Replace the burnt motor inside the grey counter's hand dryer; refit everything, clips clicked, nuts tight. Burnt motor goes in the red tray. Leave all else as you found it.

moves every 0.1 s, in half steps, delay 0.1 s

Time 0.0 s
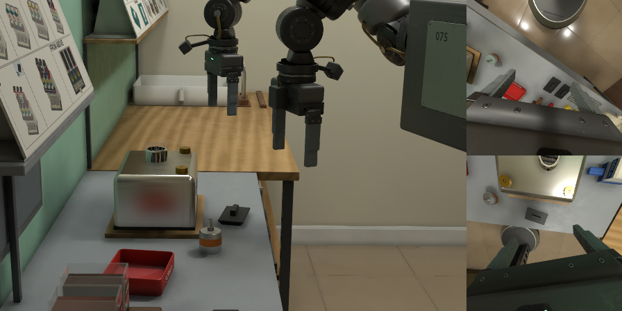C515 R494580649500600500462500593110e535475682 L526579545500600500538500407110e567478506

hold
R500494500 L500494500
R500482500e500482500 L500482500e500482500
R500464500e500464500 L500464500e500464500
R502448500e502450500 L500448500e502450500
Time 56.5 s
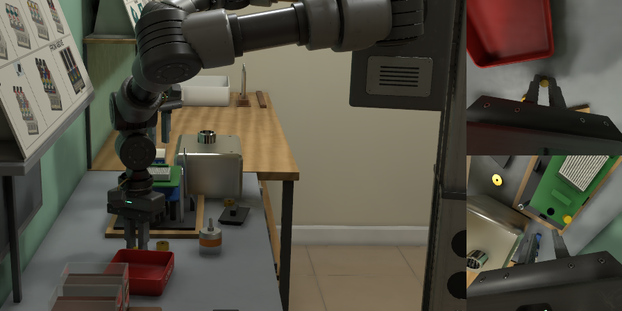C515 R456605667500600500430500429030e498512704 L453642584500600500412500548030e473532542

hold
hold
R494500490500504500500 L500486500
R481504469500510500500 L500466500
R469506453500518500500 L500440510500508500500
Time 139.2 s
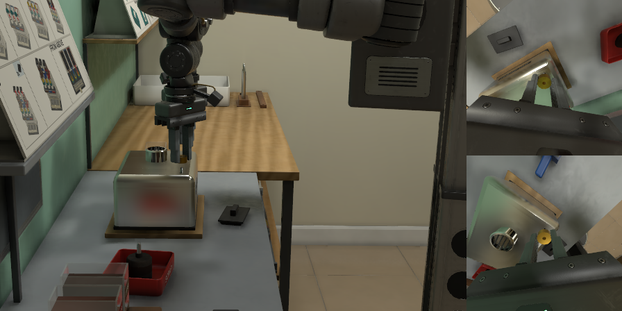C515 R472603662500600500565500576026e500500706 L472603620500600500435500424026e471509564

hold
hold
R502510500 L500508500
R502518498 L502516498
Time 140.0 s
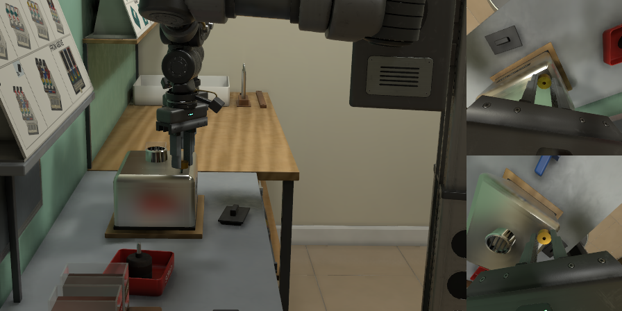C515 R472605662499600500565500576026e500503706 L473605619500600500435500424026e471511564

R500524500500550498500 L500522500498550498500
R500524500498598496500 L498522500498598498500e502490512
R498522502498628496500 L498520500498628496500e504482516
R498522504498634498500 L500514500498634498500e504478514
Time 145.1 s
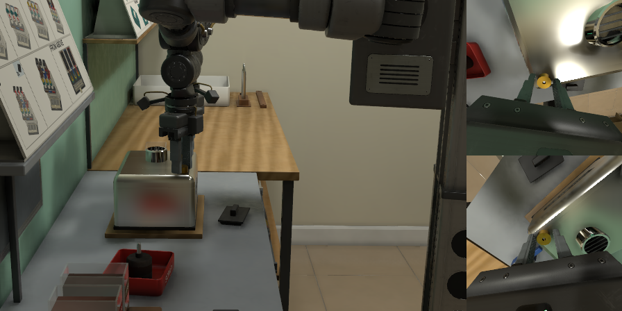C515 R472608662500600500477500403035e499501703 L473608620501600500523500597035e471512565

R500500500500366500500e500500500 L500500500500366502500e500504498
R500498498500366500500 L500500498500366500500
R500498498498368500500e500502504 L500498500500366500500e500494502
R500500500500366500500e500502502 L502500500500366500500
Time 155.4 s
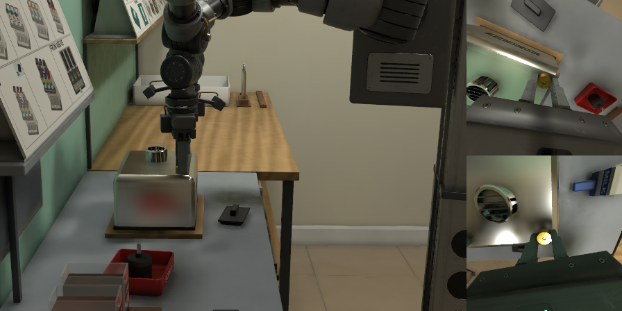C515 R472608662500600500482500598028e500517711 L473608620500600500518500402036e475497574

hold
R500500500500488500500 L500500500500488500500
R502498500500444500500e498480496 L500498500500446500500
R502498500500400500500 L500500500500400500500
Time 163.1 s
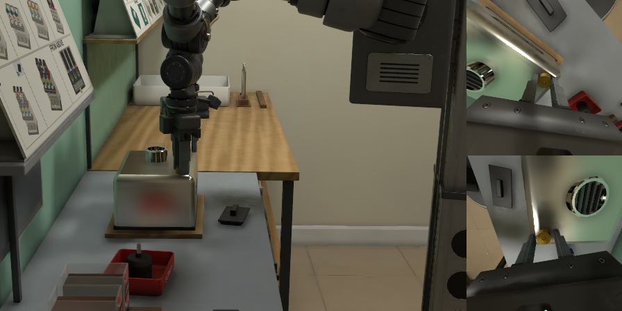C515 R471608662500600500408500461035e499504705 L472608620500600500541500409026e474498573

R502500500500446500500
R500500500500482500500
hold
hold
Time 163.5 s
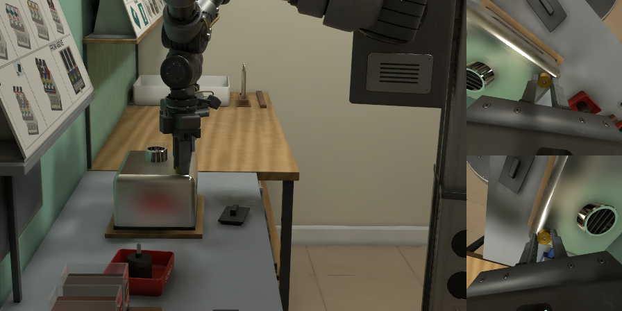C515 R472609662500600500420500440026e499503704 L472608620500600500541500409026e474498573

hold
R498500500500528500500e500500500
R498500500500576500500
R498500500500616500500
R498498500500634500500
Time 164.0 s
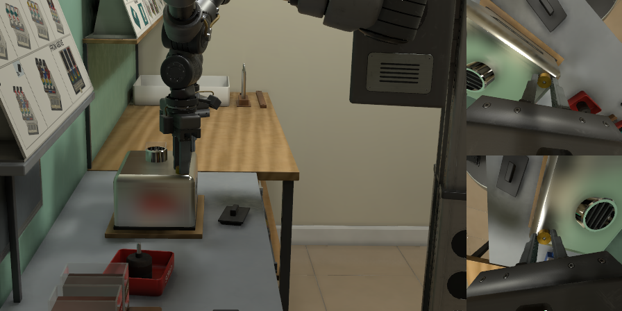C515 R472609662500600500406500465026e499505706 L472608620500600500541500409026e474498573

R498498500500640500500e502530516
R498500498500638500500
R498500498502638500500
R498500500502638500500e500528508
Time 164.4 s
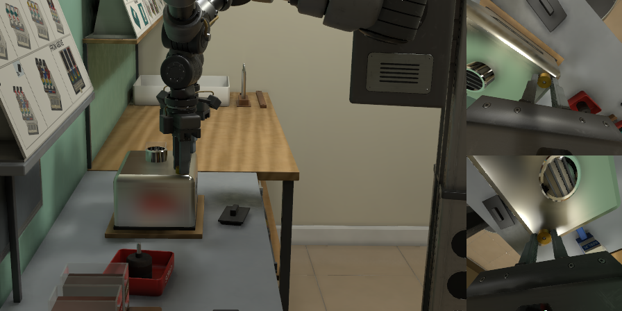C515 R472608662500600500414500551027e499512709 L472608620500600500541500409026e474498573

R500500502500610500500
R500500502500564500500
hold
R500500500500504500500
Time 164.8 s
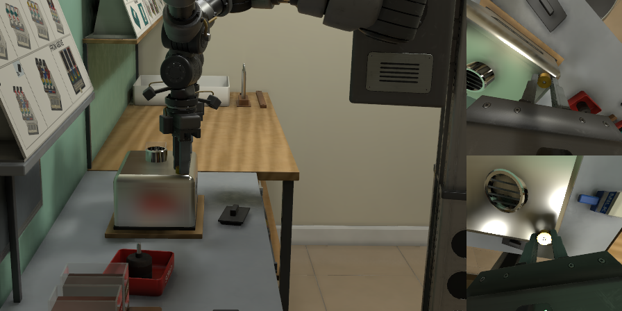C515 R471608662500600500459500591026e500514710 L472608620500600500541500409026e474498573

hold
hold
R500500500500500500517 L500500500500502500516
hold
hold
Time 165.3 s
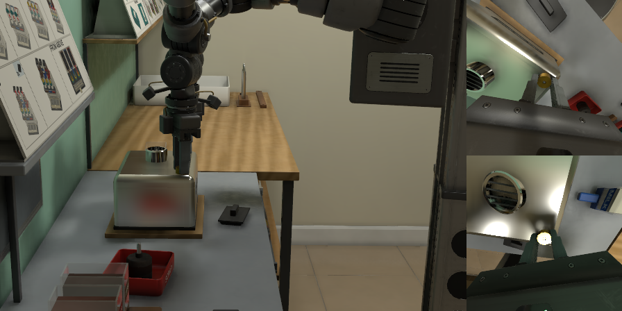C515 R471608662500600500459500591025e500514710 L472608620500600500540500408033e474498573

hold
R500500500
hold
R500496500 L502496500
R500480500 L502480500
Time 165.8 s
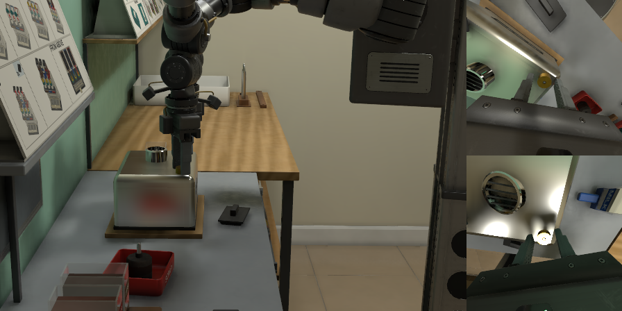C515 R471608662500600500459500591042e500514710 L472608620500600500540500408042e474498573

R502460502500500500512 L502462498500500500512
R512438514e510436516 L512438486
R525426533500500500525e519422535 L527428469500500500526
R538428555e530430559 L542428447
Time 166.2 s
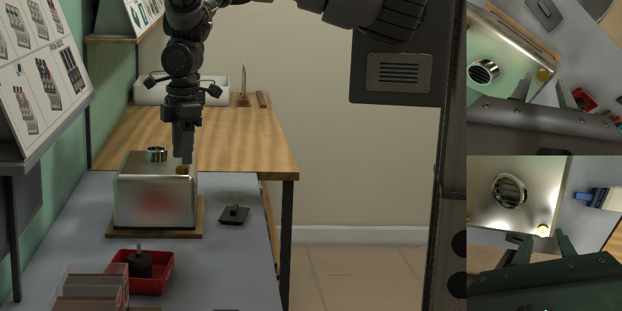C515 R473598665500600500459500591061e501504713 L474598617500600500540500408063e475489569

R552438570500502500509e540452577 L554438434500500498507
R556452578e548458585 L558452428
R554460578e550450571 L558460428
R544470563e544454557 L548470439
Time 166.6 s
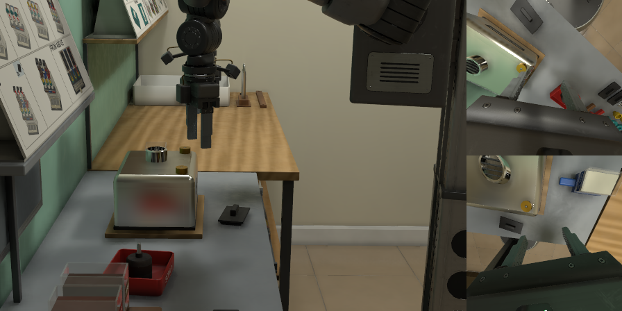C515 R483588679499600500460500592070e510495728 L485588604500600501540500408070e478479556

R533478545 L535478453
R519488525 L521490475
hold
L500500500
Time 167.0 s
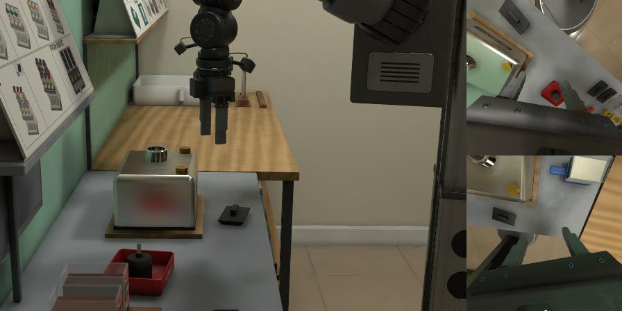C515 R488585685500600500460500592070e515491734 L490585598500600501540500408070e479477550

hold
hold
hold
hold
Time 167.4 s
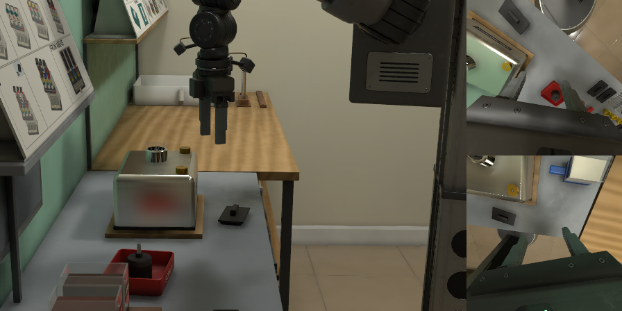C515 R488585685500600500460500592070e515491734 L490585598500600500540500408070e479476550

hold
hold
hold
hold
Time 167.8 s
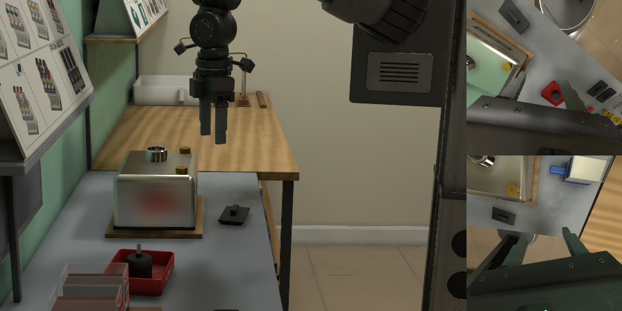C515 R488585685500600500460500592070e515491734 L490585598500600500540500408070e479477550

hold
hold
hold
hold
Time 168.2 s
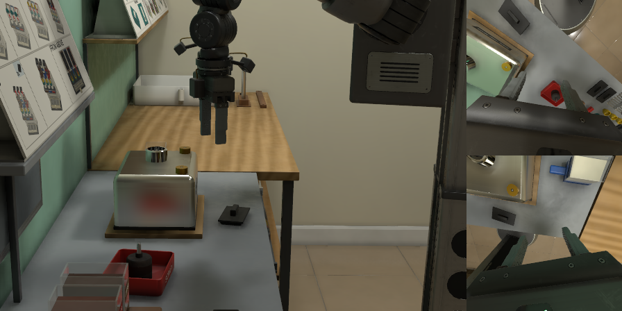C515 R488585685500600500460500592070e515491734 L490585598500600500540500408070e479477550

hold
hold
hold
hold
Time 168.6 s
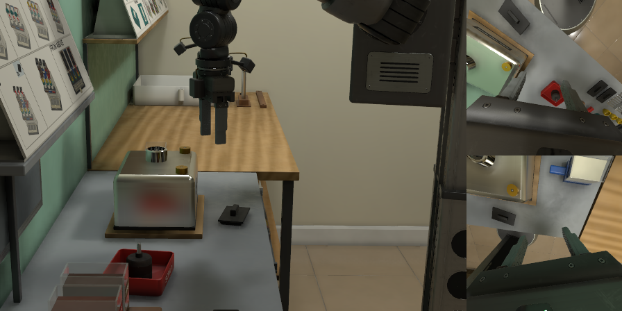C515 R488585685500600500460500592070e515491734 L490585598500600500540500408070e479477550

done
